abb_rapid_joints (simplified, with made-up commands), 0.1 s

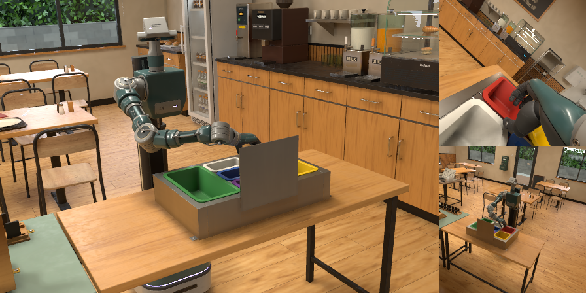R joints 62 6 -52 58 102 -72 -68, 576 172 144, -6 40 -91, -21 89 40, 35, tips 15 19 123, 21 70 125, 4 67 125, -12 66 121, -28 68 109. Torso joints 643. Base. Camera 2056 -808 756, -83 47 -31, 50 86 -4
MoveAbsJ [62.2,5.6,-52.1,58.4,102.0,-72.5,-68.0], v10, fine, tool0;
g_MoveTo 34.8;
Set_thumb [14.6,19.0,123.2];
Set_index [20.8,70.2,124.6];
Set_middle [4.3,67.4,124.8];
Set_ring [-12.3,66.2,121.4];
Set_little [-28.1,68.1,109.4];
Set_torso [642.6];
Set_base [0.0,0.0,0.0];

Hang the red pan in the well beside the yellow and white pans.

g_MoveTo 29.8;
Set_thumb [14.7,24.7,124.3];
Set_index [20.8,68.7,125.1];
Set_middle [4.3,67.1,124.7];
Set_ring [-12.7,69.1,121.4];
Set_little [-28.0,70.3,109.1];
Set_base [0.0,-0.1,0.0];
